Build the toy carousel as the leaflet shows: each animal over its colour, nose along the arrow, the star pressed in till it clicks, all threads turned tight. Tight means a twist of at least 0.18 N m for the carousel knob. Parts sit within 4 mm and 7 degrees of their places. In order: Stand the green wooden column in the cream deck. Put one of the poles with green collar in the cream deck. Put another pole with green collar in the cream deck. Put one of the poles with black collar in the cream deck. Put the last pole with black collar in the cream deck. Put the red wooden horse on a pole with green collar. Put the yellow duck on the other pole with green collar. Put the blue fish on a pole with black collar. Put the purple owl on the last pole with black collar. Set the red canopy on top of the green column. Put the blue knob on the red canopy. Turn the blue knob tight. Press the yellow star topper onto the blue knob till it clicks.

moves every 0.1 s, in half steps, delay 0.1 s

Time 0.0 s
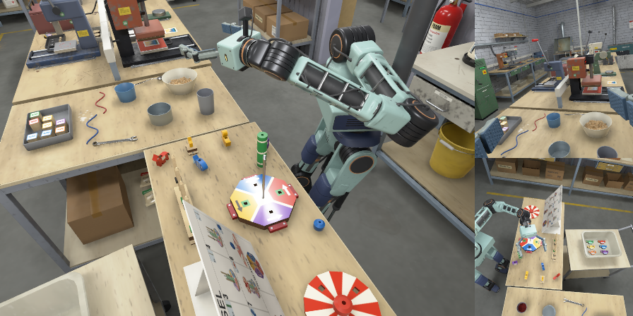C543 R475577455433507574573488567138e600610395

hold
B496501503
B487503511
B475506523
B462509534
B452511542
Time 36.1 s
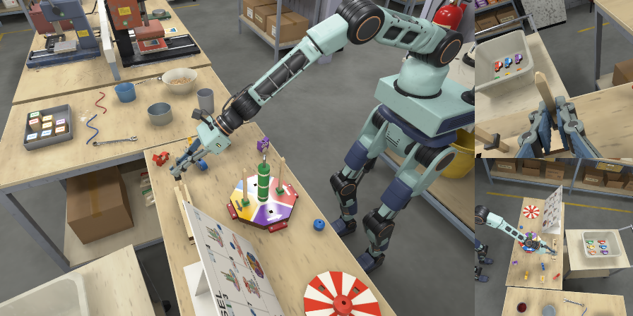C543 R450655409424559472465499594009e574561443

R556470501
R589490502
R603496504
R606496505e570452449
R607498509
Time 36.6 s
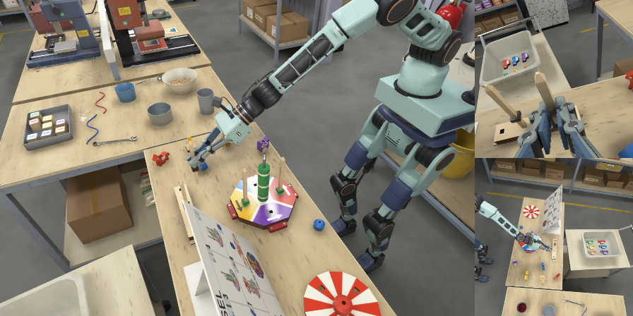C543 R469649409424559471464499593009e590548430

R606500507
R606500505
R606500505
R601500505
R585504504
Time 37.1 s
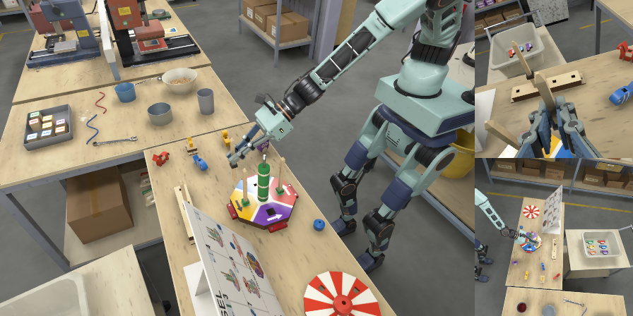C543 R496648411424559471464499593009e605540423

R559518502
R531530500
R512530501
R503520501
hold
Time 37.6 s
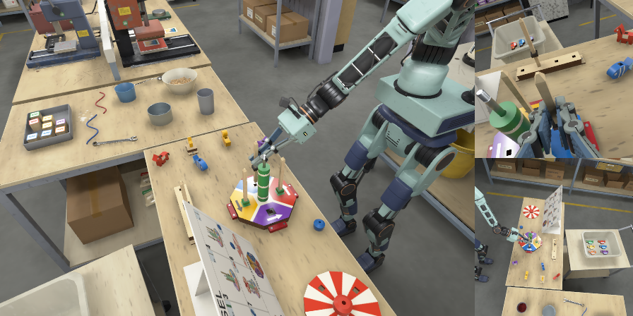C543 R509652412424559472464499593009e612540418

hold
hold
R500500500
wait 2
R499506498
R499510498
hold
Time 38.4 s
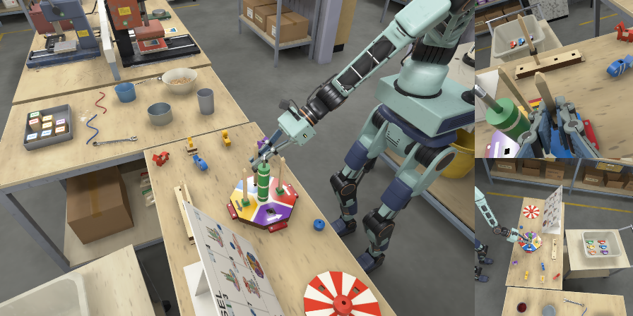C543 R509654412424559472464499593009e611541417

R500504500
R500508500
R500512500
hold
R500502500
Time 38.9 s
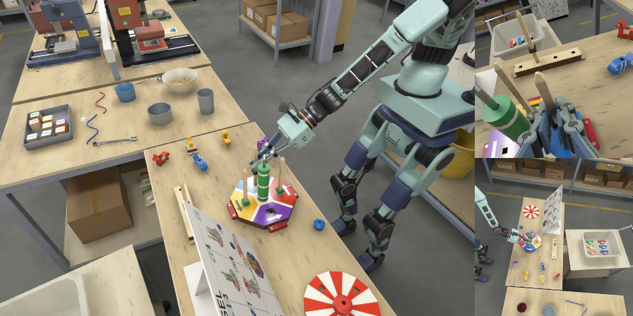C543 R509656412424559472464499593009e610543416

hold
hold
hold
hold
hold
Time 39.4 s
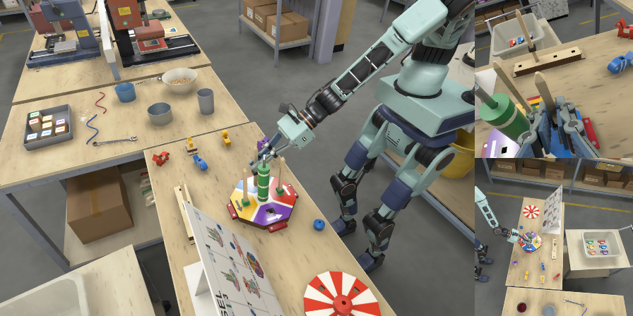C543 R509657412424559472464499593009e610543416

hold
hold
R500508500
R500518500
R500520500
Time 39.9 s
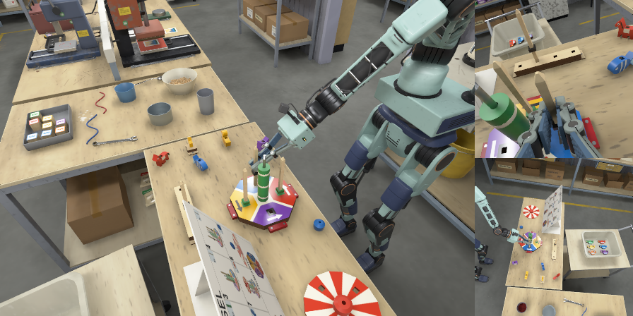C543 R509658412424559472464499593009e609545415

R500514500
R502506499
hold
R500502500
R500502500
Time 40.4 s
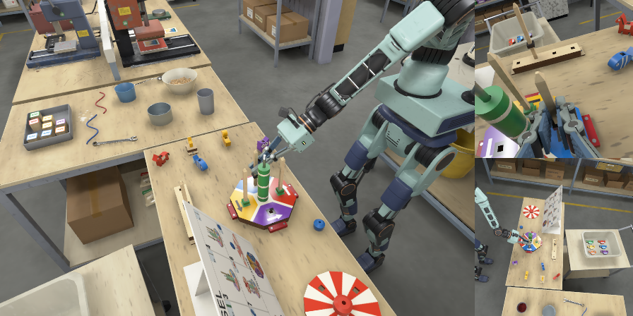C543 R509660412424559472464498593009e609547414

hold
hold
R500502500500502500515
hold
hold
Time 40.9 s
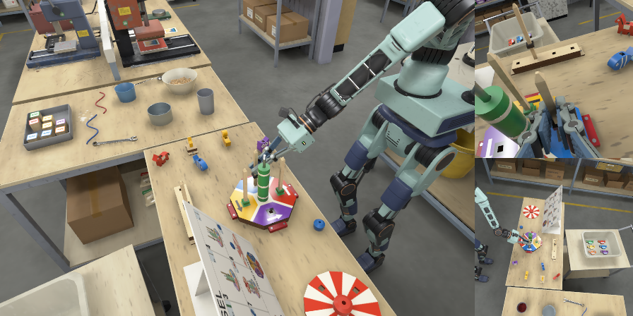C543 R509660412424559472465498594011e609547413

hold
hold
hold
hold
hold
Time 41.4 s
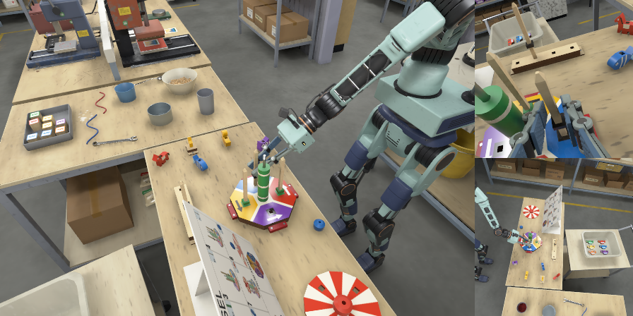C543 R509660412424559472465499594024e609547413

hold
R516484505
R530466512e523460520
R538448512e534442532
R533434512
